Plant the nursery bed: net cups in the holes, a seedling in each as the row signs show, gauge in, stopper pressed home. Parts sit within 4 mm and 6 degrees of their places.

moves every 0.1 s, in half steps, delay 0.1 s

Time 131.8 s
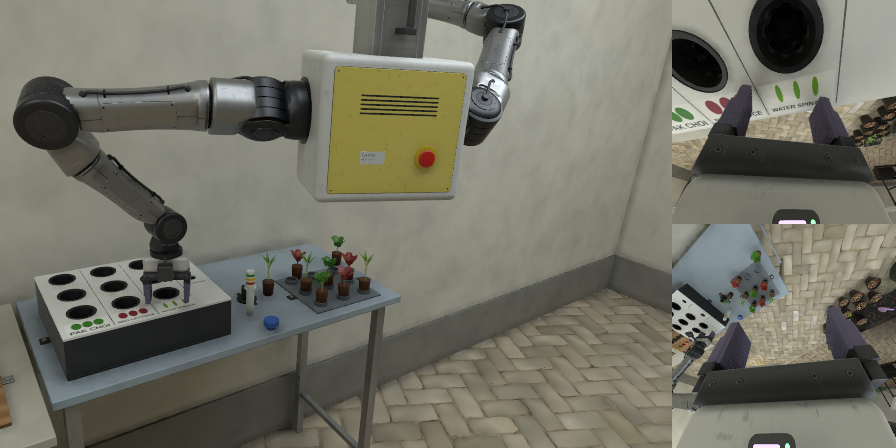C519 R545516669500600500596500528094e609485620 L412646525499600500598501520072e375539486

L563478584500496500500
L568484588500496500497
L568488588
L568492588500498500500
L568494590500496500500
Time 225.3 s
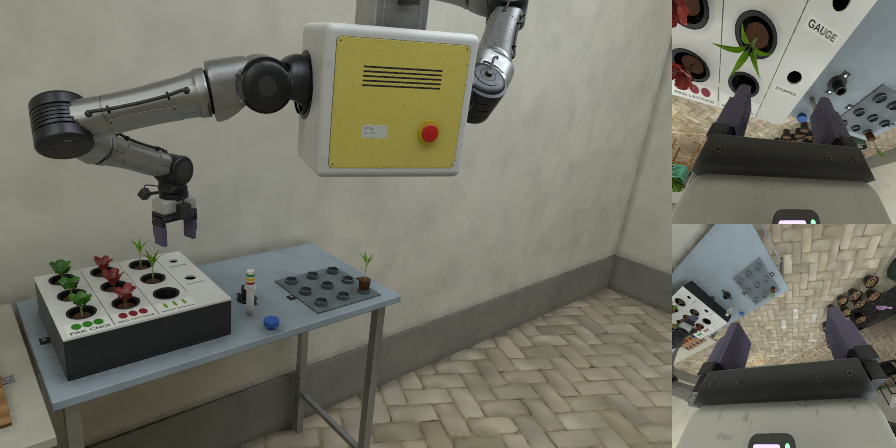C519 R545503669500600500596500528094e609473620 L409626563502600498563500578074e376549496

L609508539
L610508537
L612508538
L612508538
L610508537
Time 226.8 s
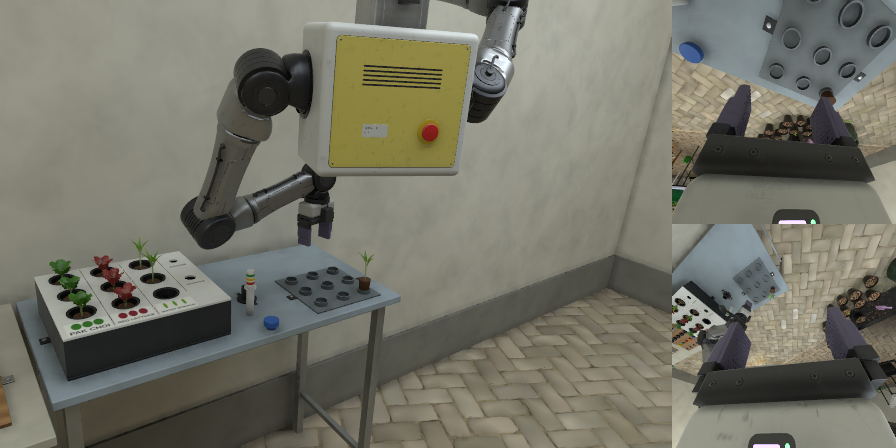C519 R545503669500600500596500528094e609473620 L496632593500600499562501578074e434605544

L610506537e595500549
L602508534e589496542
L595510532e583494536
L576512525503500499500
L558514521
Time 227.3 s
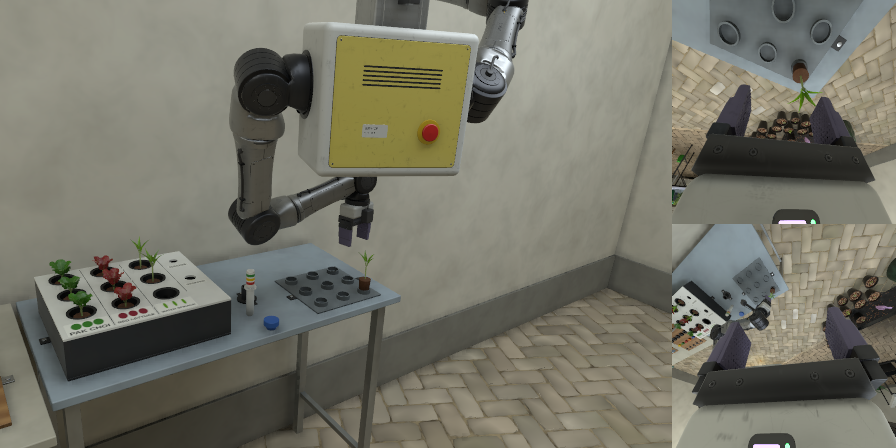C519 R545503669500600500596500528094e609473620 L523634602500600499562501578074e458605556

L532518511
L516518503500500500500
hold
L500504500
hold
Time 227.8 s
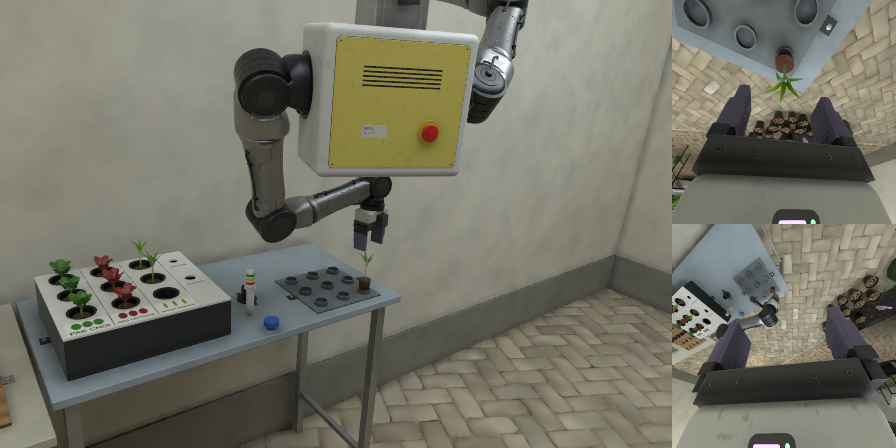C519 R545503669500600500596500528094e609473620 L532638605500600500562500578074e466605558

hold
L500522500
L501544503
L500562500
L500562500500500500497
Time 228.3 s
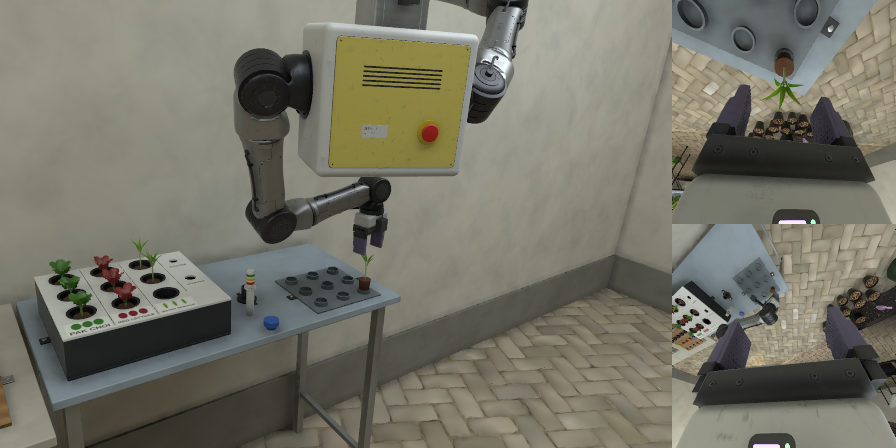C519 R545503669500600500596500528094e609473620 L532643605500600500562500578074e466605557

L500554500
L500540500e499500497
L500522500500500500496
hold
L500500500501500498497
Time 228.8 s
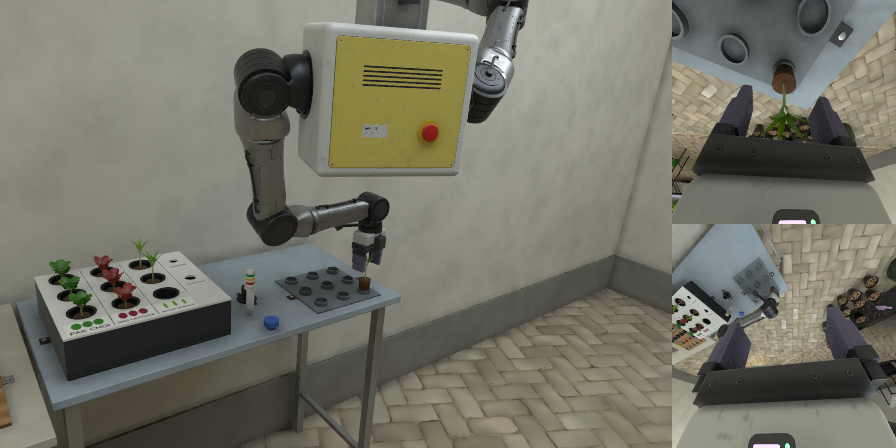C519 R545503669500600500596500528094e609473620 L532655605500600500562501578070e467606556

hold
L500500500500500500497
hold
L500500500500500500497
hold
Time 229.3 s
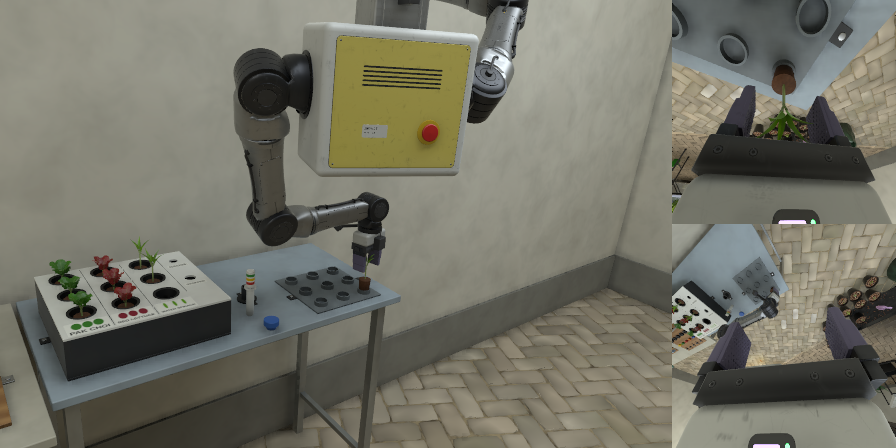C519 R545503669500600500596500528094e609473620 L532655605500600500562500578064e467606556

L500500500500500500497
hold
L500500500500500500497
L498500499
hold
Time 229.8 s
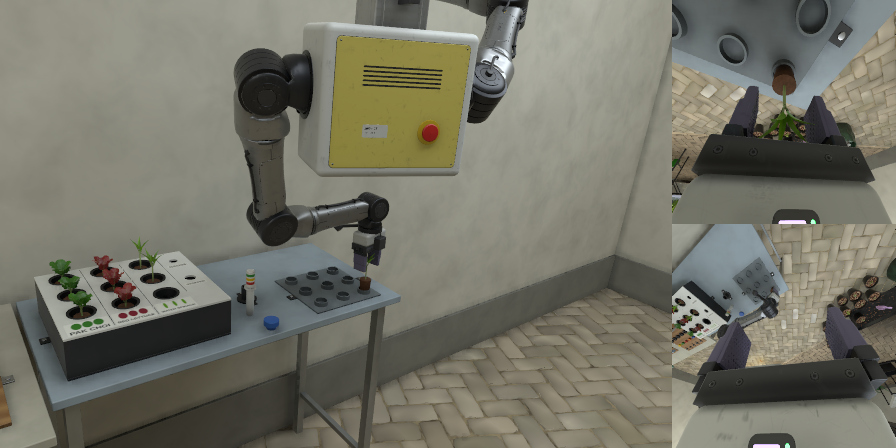C519 R545503669500600500596500528094e609473620 L532655605500600500562500578057e467606556

L500500500500500500497
hold
L500500500
L500500500500500500497
hold
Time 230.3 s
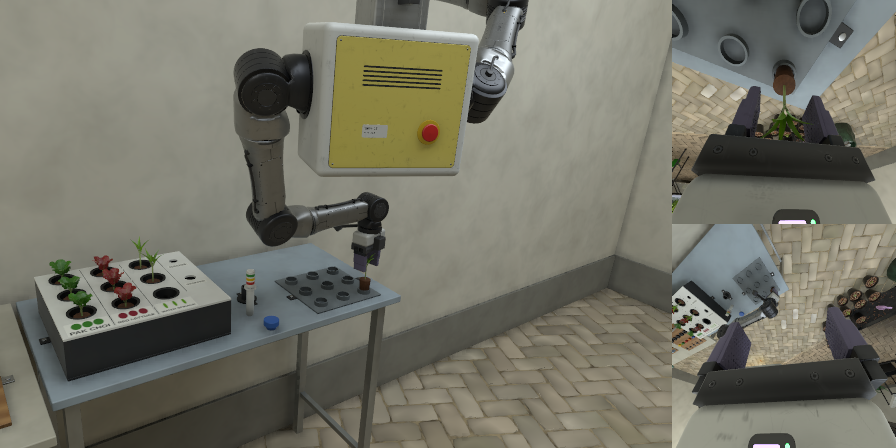C519 R545503669500600500596500528094e609473620 L532655605500600500562500578053e467606556

L500496500
L496478499
L487458493500500500497
L460448481500500500496
L433450468
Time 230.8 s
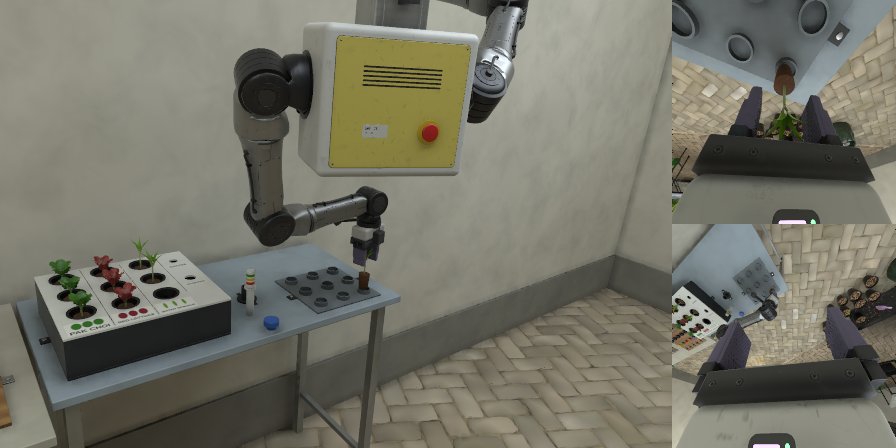C519 R545503669500600500596500528094e609473620 L530649604500600500562500578049e465606556

L408462459e412508467
L400470458e405504464
L394478458499500502500e403498457
L394482458e405494451
L393484460e404488449
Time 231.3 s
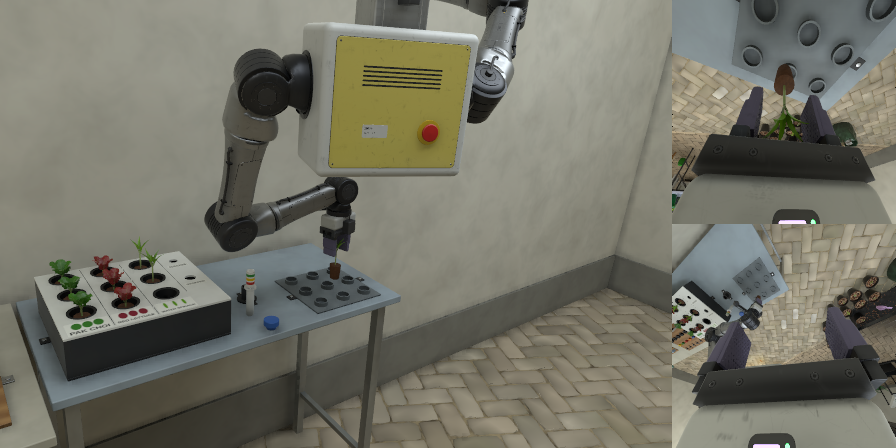C519 R545503669500600500596500528094e609473620 L506640594500600500562500578048e444607547

L395484462e404482449
L394484464e404474447
L394484464e408468444
L394484464e408460442
L395484462e410452438
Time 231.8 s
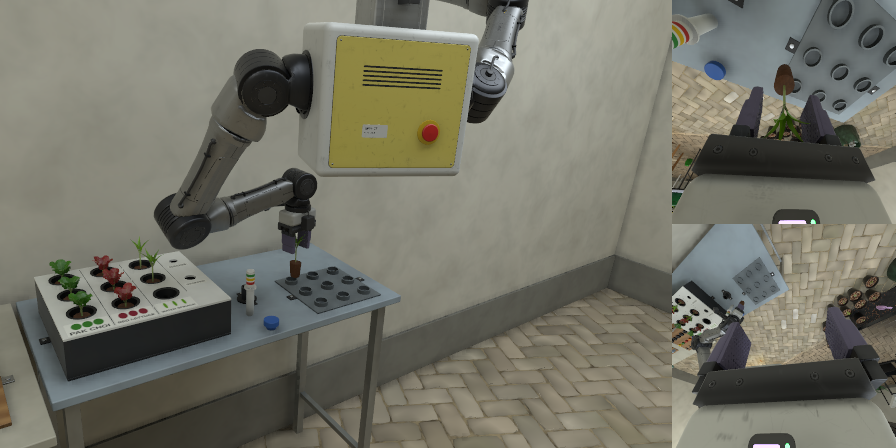C519 R545503669500600500596500528094e609473620 L478636584500600500562500578048e419602533

L395484461502500501500e412444437
L396484459
L397484455
L398484453499500502500
L401484450
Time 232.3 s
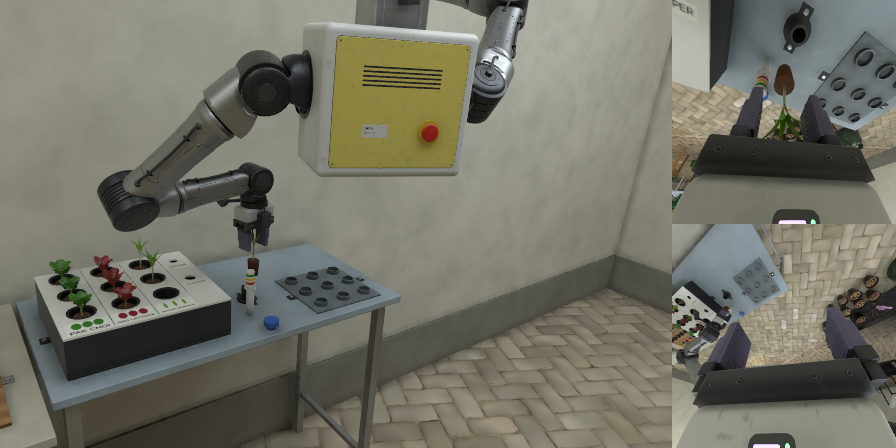C519 R545503669500600500596500528094e609473620 L451631573500600501563499578048e396586515

L402484446
L404482442
L408482437
L412484432
L415484429
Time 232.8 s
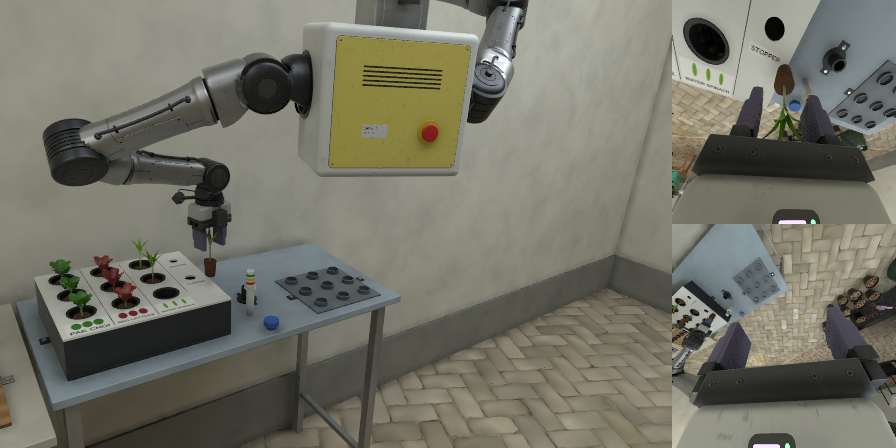C519 R545503669500600500596500528094e609473620 L426627558499600501563500578048e379559498

L423486430
L432488433
L447496441
L459502454
L478510473
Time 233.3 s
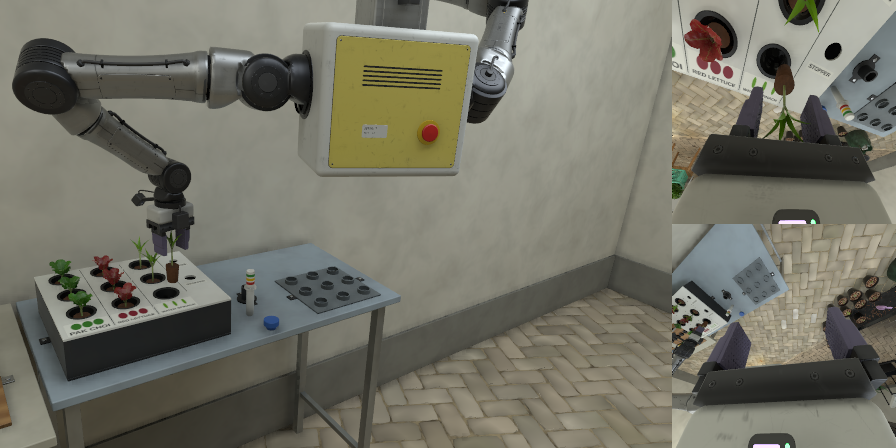C519 R545503669500600500596500528094e609473620 L408624541499600501563500578048e373524492

L492514487
L499510496
hold
hold
hold
L499522502
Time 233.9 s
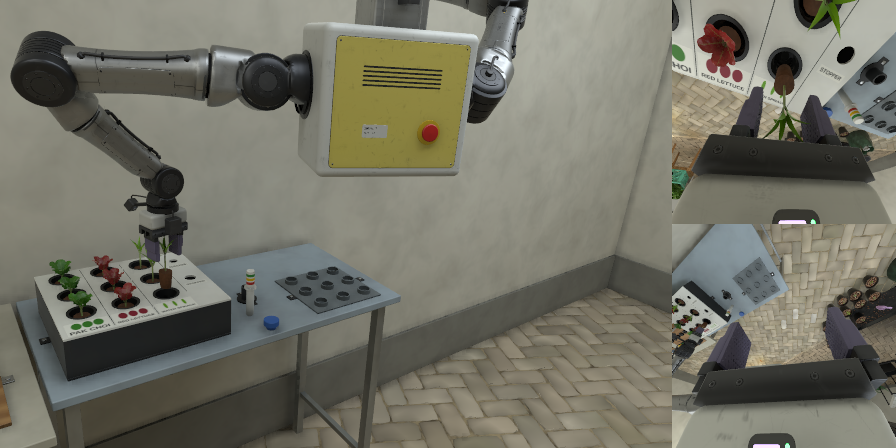C519 R545503669500600500596500528094e609473620 L406626538499600501563500578048e373521493

L499546502
L502562501
L500564500
L500556500
L500542500500500500522
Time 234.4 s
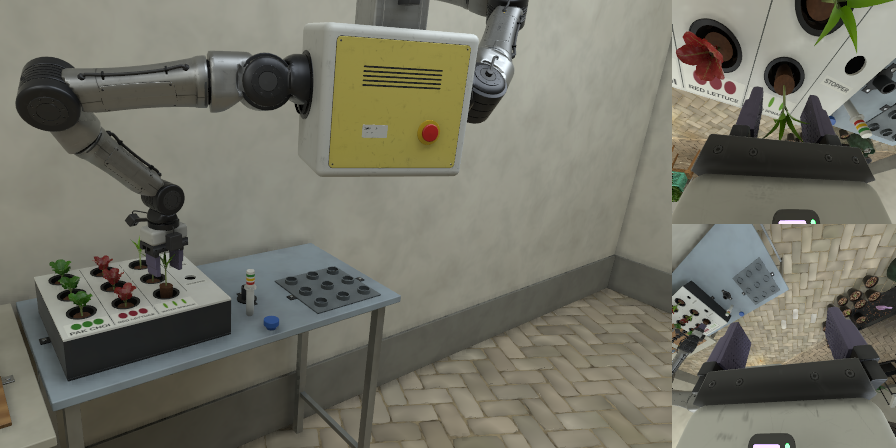C519 R545503669500600500596500528094e609473620 L406638538499600501563500578048e374533491

L500522500
hold
hold
hold
hold
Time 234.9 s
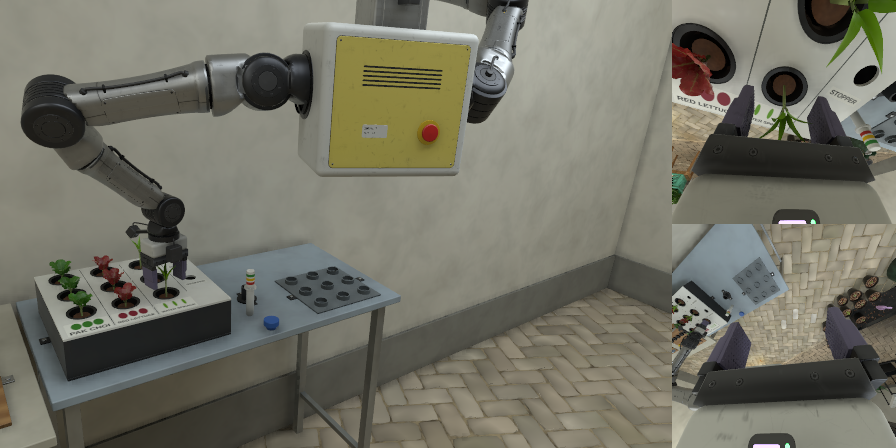C519 R545503669500600500596500528094e609473620 L406643538499600501562500578070e375539490

hold
hold
L500478500
L500452500
L501426503
L507418505501500498497
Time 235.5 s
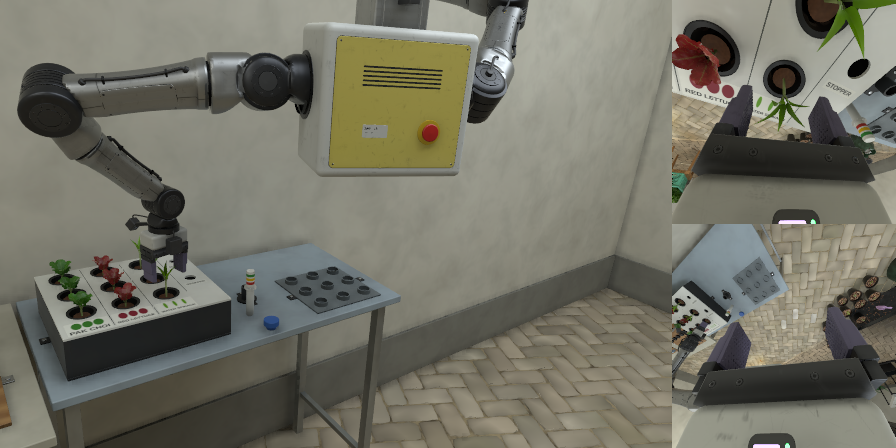C519 R545503669500600500596500528094e609473620 L406637538499600501563500578070e374534491

L525428513
L545450522
L570482536
L585510543498500499497
L593526548
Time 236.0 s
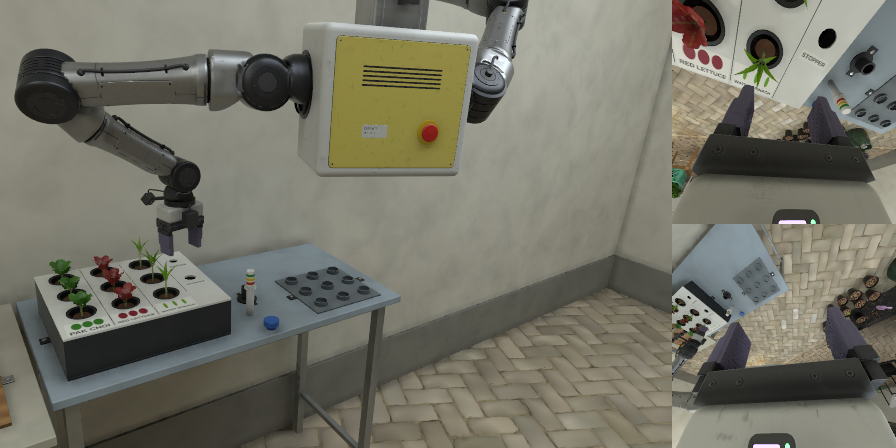C519 R545503669500600500596500528094e609473620 L417624544500600501563499578064e373528492

L594530551500500500497e537656522
L593530550
L591530549500500500497
L585530543
L575530540500500500497
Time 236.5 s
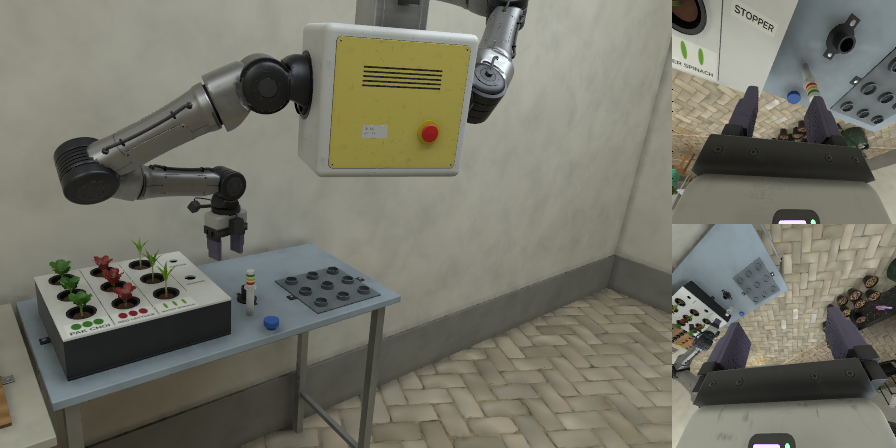C519 R545503669500600500596500528094e609473620 L441632557500600500563500578058e383567498

L559528532
L545526522500500500497
L523522512
L509518505500500500497
L502510501
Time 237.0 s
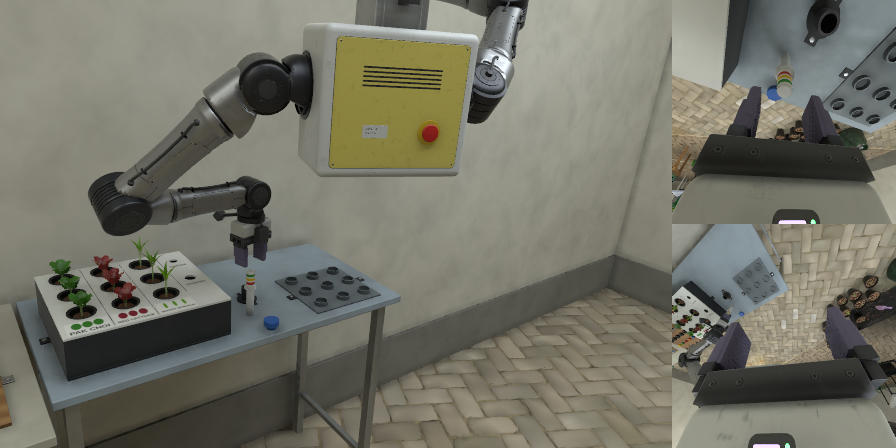C519 R545503669500600500596500528094e609473620 L453638563500600500562500578049e395585506

L501504498500500500497
L500500500
L498500499500500500497
hold
L500500500
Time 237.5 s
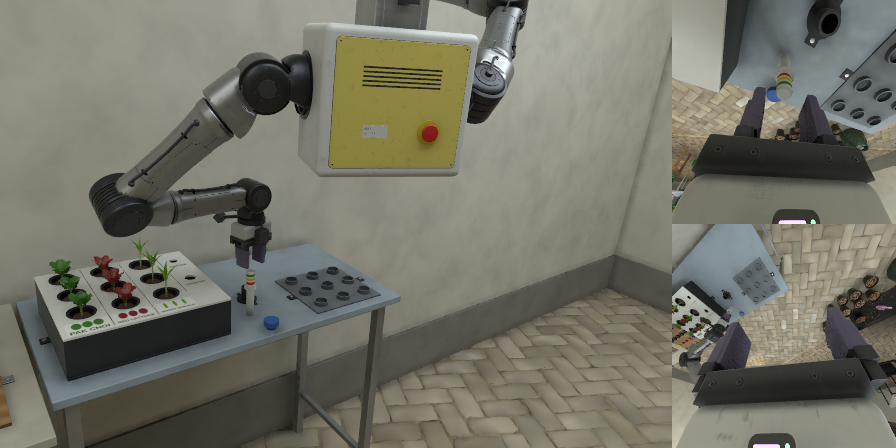C519 R545503669500600500596500528094e609473620 L453639563500600500563500578043e396586506

L500508500
L499524502
L500538500
L500546500
L500544500500500500473
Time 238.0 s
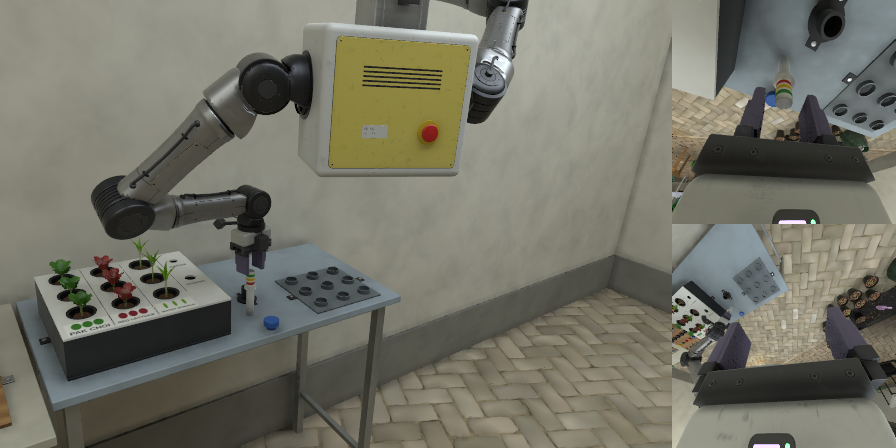C519 R545503669500600500596500528094e609473620 L453645563500600500562500578043e397587505

L500536500
L500524500
hold
hold
hold
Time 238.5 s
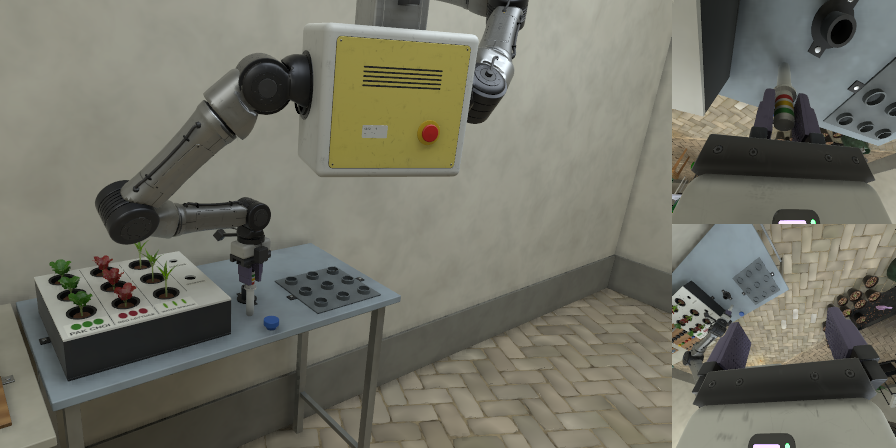C519 R545503669500600500596500528094e609473620 L453652563500600500563500578020e399589504

hold
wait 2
L498478499
L495454502500498500500e481480506
L475432510500494500500
L457424521500488500500
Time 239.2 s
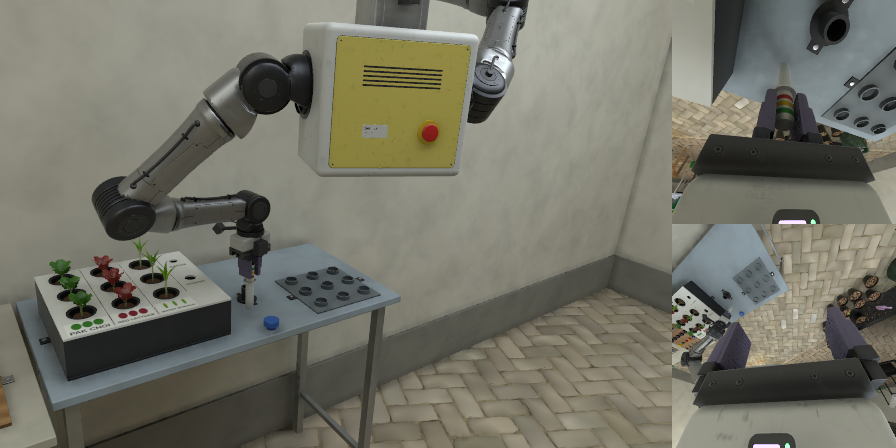C519 R545503669500600500596500528094e609473620 L452645563500600500562500579020e397587505

L436428526500482500500
L423436532500480500500
L414446537500478500500
L410454538500476500500
L407460539500476500500
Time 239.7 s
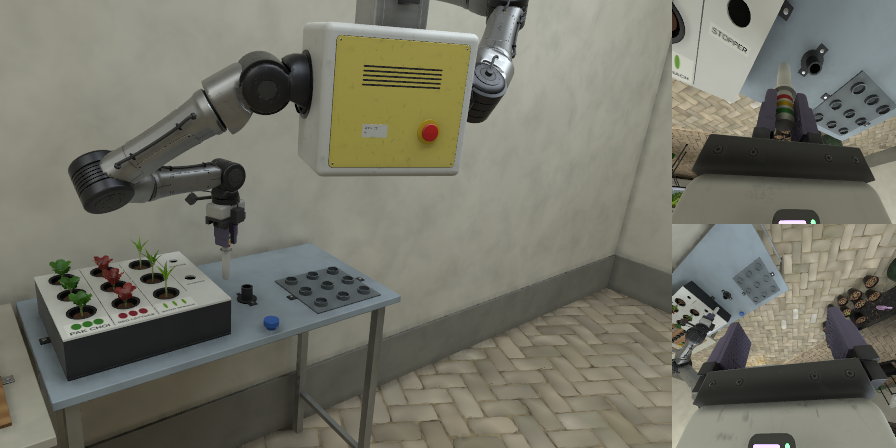C519 R545503669500600500596500528094e609473620 L434628571500600500547500588020e387574506

L405464540500476500500
L405470540500474500500
L407474541500474500500
L413480537499476502500
L420488535499480502500
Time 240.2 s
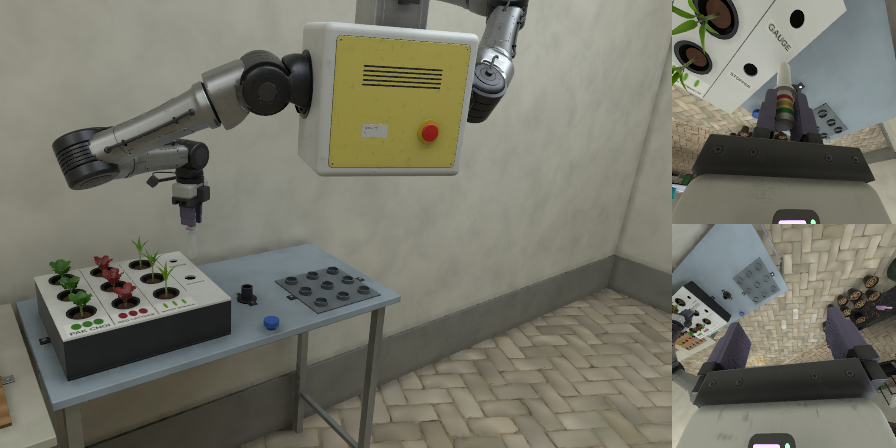C519 R545503669500600500596500528094e609473620 L409620582500600500526500597020e380563506

L437502527500484500500
L455514520502488501500
L477520511
L492518504500498500500
L498510499
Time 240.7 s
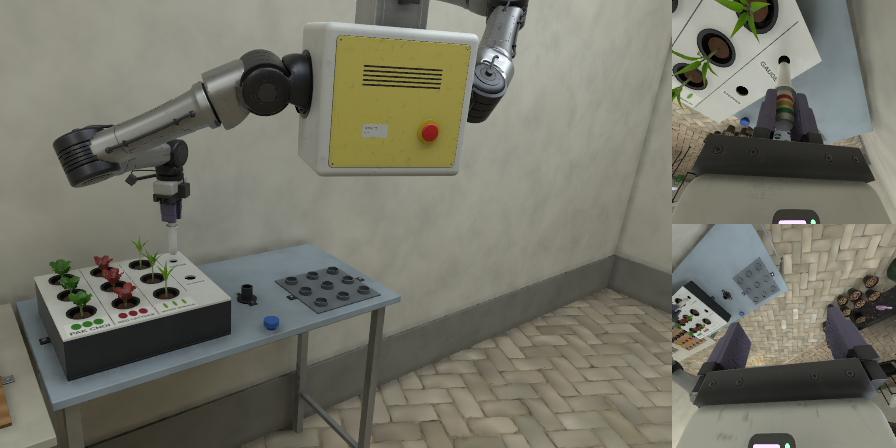C519 R545503669500600500596500528094e609473620 L396622587500600500515500599020e380563508

hold
hold
hold
L500522500499500502500
L500544500
L502562501
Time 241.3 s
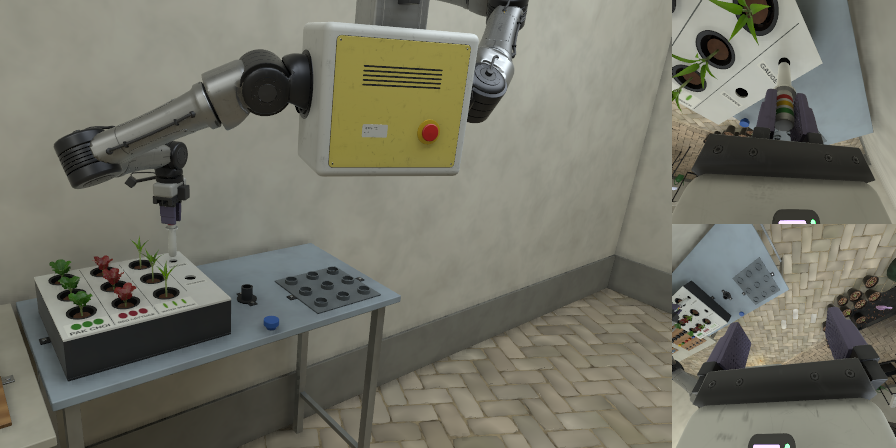C519 R545503669500600500596500528094e609473620 L396624587500600500515500599020e381564508

L502568501
L500570500
L502564501502500501520
L502552501
L500538500e508514507
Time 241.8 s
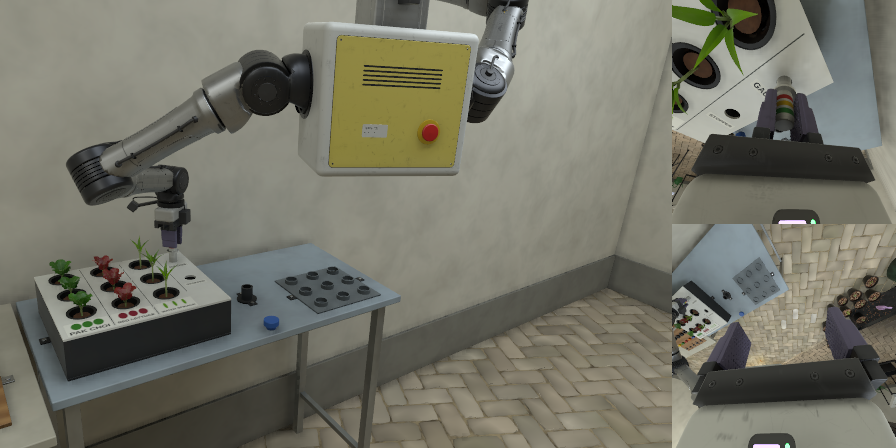C519 R545503669500600500596500528094e609473620 L396641587500600500515500599020e385572509

L498522499
hold
hold
hold
hold
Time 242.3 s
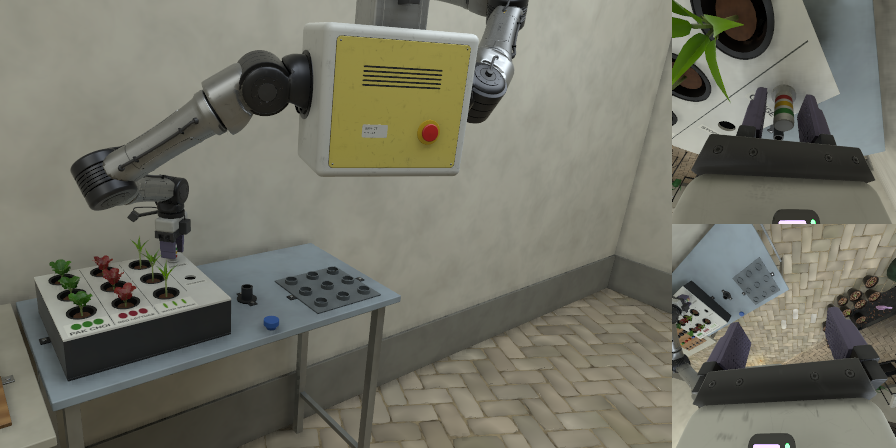C519 R545503669500600500596500528094e609473620 L396646587499600500515500599040e386574510

hold
L500474500
L503450499
L510432495
L526434486498502499516
L552458472498506499500
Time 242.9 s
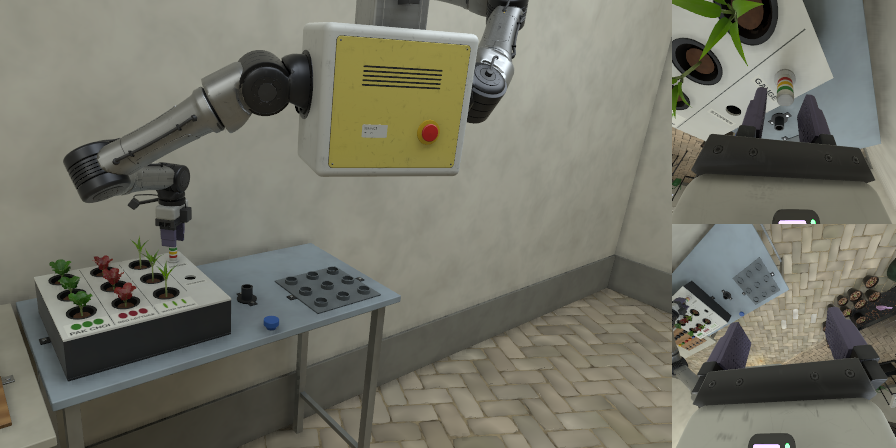C519 R545503669500600500596500528094e609473620 L398636586499600500515500599040e384570509

L574490460500508500500
L590518451500508500500
L595532447501510498500
L597536448499510497500
L597536448498510499500
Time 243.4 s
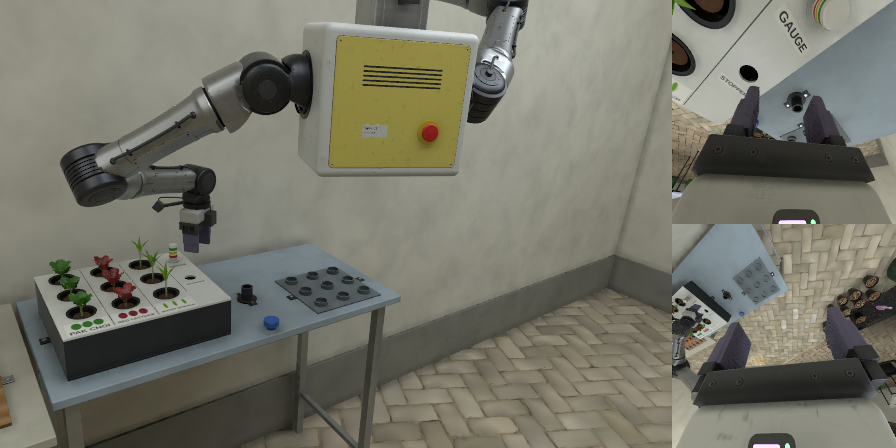C519 R545503669500600500596500528094e609473620 L419637575499600500523500597056e385570503

L597536448500510500500
L597536448500510500500
L595536447500510500500e536544487
L597538449501510498500
L595540449501510498500
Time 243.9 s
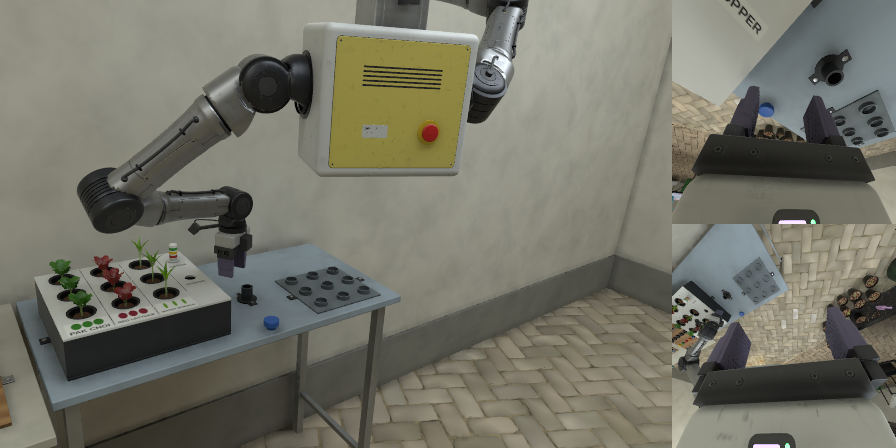C519 R545503669500600500596500528094e609473620 L444646561499600500531500595056e393582499

L593544448500510500500
L584548454500508500500
L574550460498508499500
L553550470
L536546481500504500500
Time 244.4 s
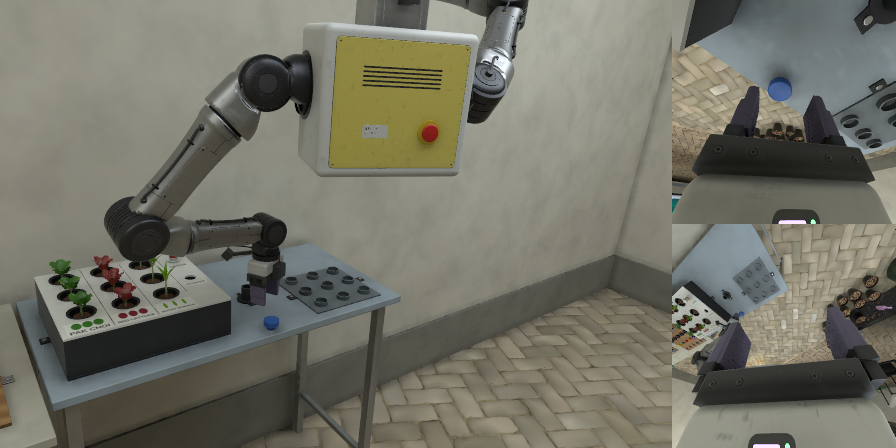C519 R545503669500600500596500528094e609473620 L466658550500600500539500592056e407594495

L518536492
L506524496e505504504
hold
L497502501
hold
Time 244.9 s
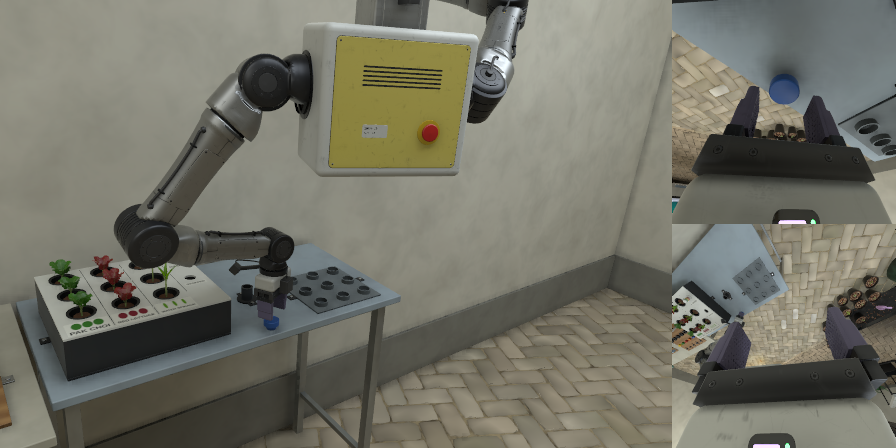C519 R545503669500600500596500528094e609473620 L469665548500600500540500592056e411597495

hold
L499516502
L497532501500500500473
L500538500
L500530500
L500518500
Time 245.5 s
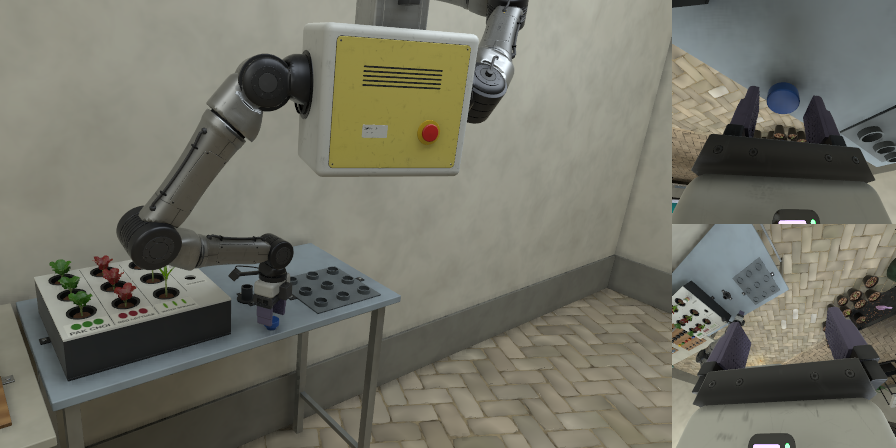C519 R545503669500600500596500528094e609473620 L469670548500600500540500592056e413598495

hold
hold
hold
hold
hold
L500476500
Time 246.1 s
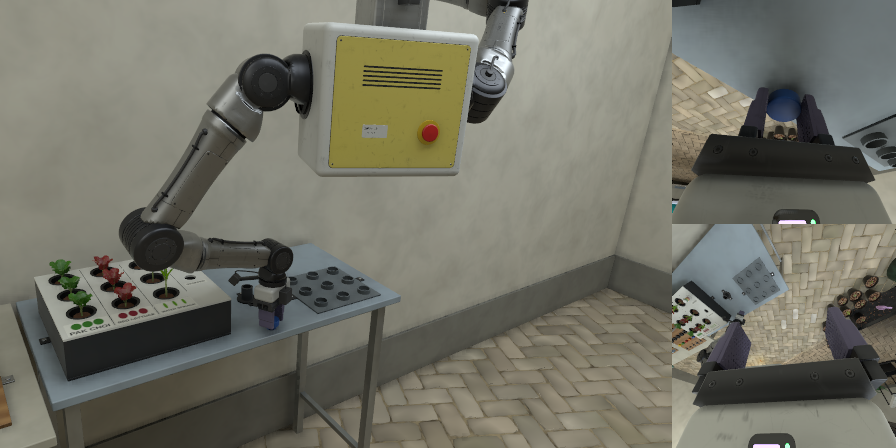C519 R545503669500600500596500528094e609473620 L469673548500600500540500592037e414599495

L495448502
L476424506
L453414513e445458506
L429418519
L412430526
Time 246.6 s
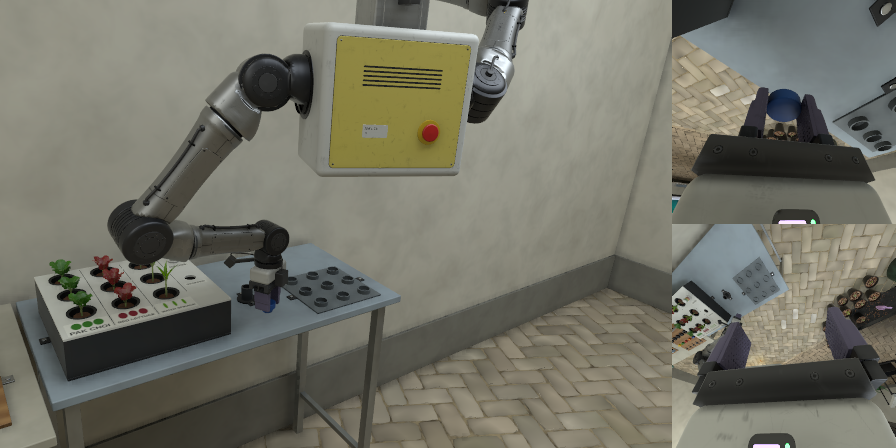C519 R545503669500600500596500528094e609473620 L465659549500600500540500592037e407593494

L401446526
L396458529
L392470529
L391476531
L396482529
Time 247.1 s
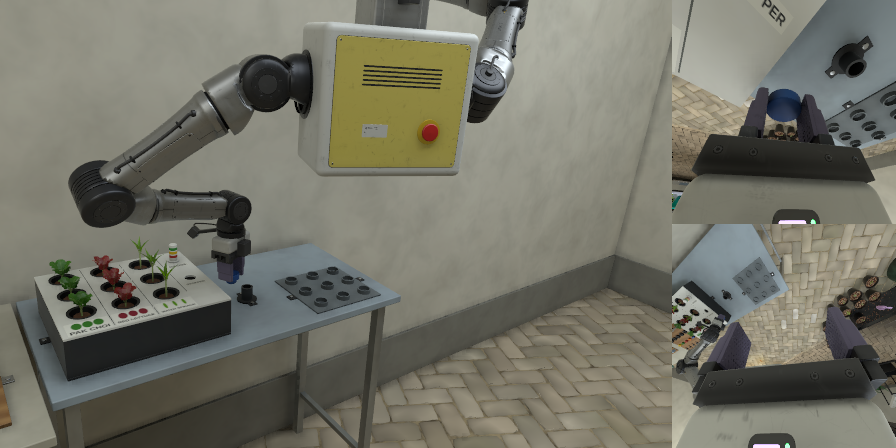C519 R545503669500600500596500528094e609473620 L439645556500600500540500592037e389576496

L406488526
L422498521
L438504518502500501500
L462512510
L483514505
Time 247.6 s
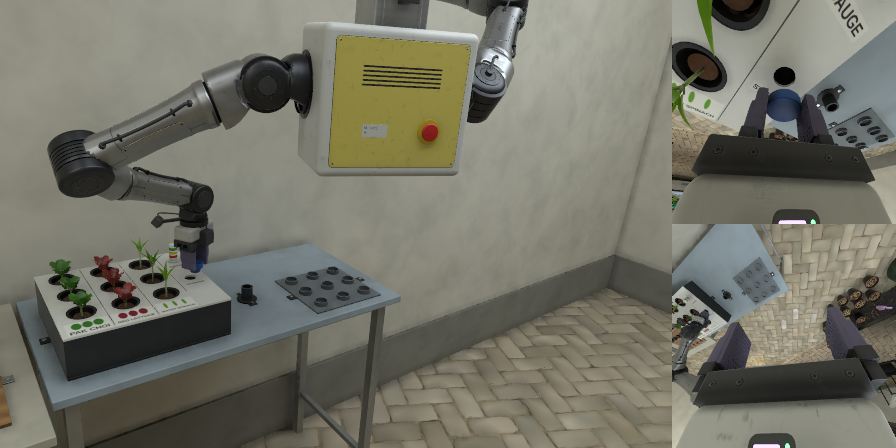C519 R545503669500600500596500528094e609473620 L416643563500600500540500592037e382563496

L497510501
hold
hold
L501516498
L503532499e506516506
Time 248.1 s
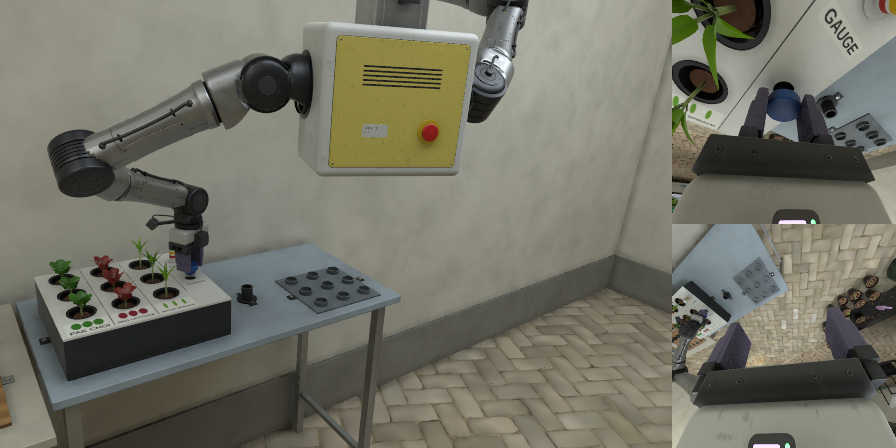C519 R545503669500600500596500528094e609473620 L414645563500600501540500592037e382563496

L503534499
L499524502
L502520501
L502516501
L503516499
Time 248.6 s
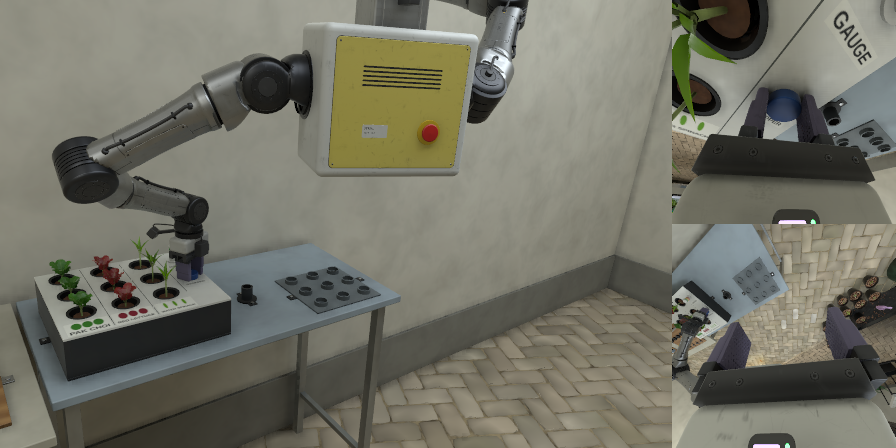C519 R545503669500600500596500528094e609473620 L414651563499600500540500592037e383567497

hold
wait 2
L503512499
L503508499
L502502501
L502498501
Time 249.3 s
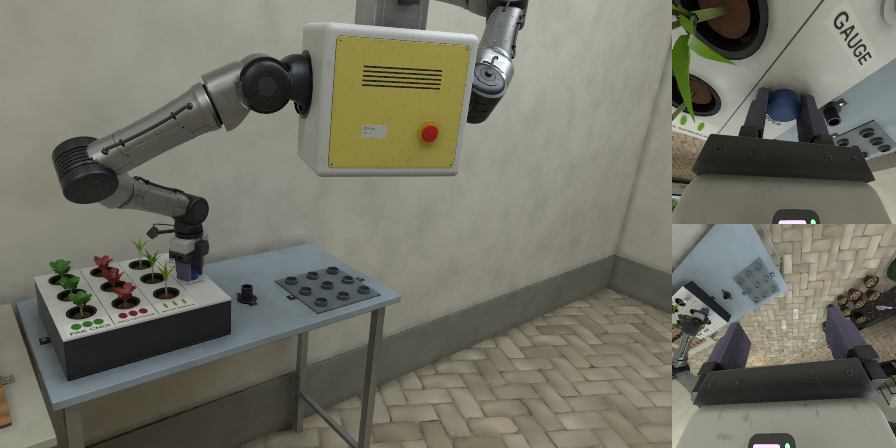C519 R545503669500600500596500528094e609473620 L414651563499600500540500592037e383567497

hold
hold
L502498501502500501515
hold
hold
hold
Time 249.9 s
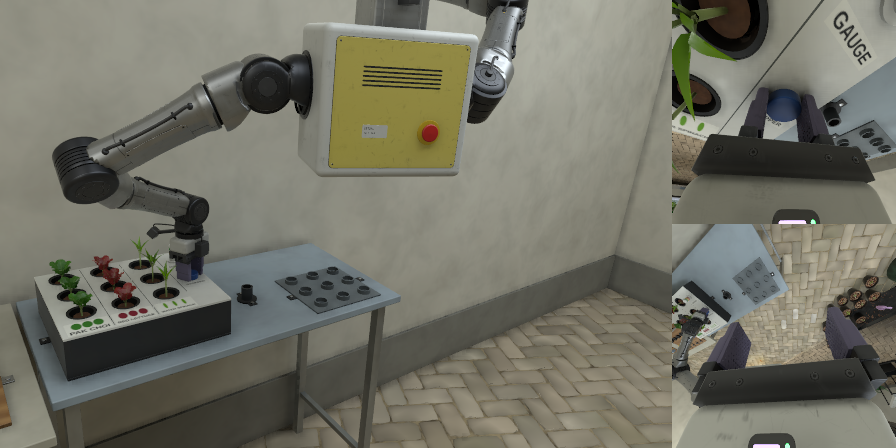C519 R545503669500600500596500528094e609473620 L414651563499600501540500592037e383567497

hold
hold
L499496497
L500482500
L500462500
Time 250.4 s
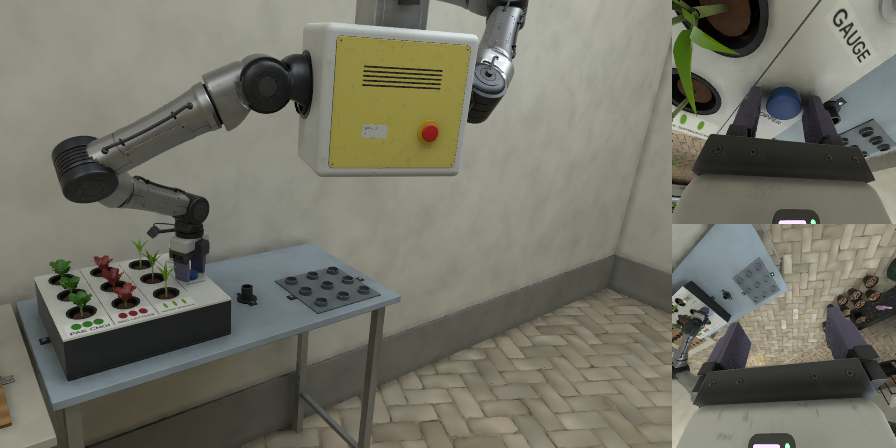C519 R545503669500600500596500528094e609473620 L415650563499600501540499592052e383566497

L504440501
L509424499
L522416499
L534418499
L542426500
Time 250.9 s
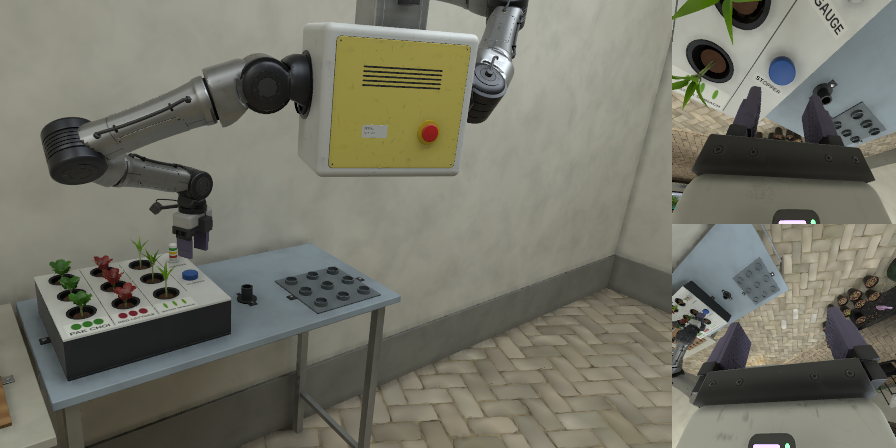C519 R545503669500600500596500528094e609473620 L418632563499600501540499592052e379558497

L544434501
L536448500
L526464499
L513482498
hold
